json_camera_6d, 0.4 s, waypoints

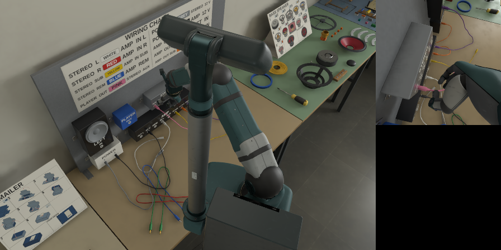R -118 -93 1499, -67 49 56, 68 11 72, 11, tips 18 29 106, 17 65 108, 6 43 74. Base. Camera 1326, 0 -64 -77
{"arm": {"position": [-0.118, -0.093, 1.499], "rotation": [-0.291, -0.867, 0.404, 0.684, 0.106, 0.722], "gripper": 0.011, "thumb": [0.018, 0.029, 0.106], "index": [0.017, 0.065, 0.108], "middle": [0.006, 0.043, 0.074]}, "base": [0.000, 0.000, 0.000]}

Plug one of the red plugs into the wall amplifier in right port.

{"arm": {"position": [-0.119, -0.103, 1.461], "rotation": [-0.584, -0.776, 0.239, 0.544, -0.156, 0.824], "gripper": 0.010, "thumb": [0.017, 0.029, 0.106], "index": [0.017, 0.065, 0.107], "middle": [0.006, 0.044, 0.074]}, "base": [0.000, 0.000, 0.001]}
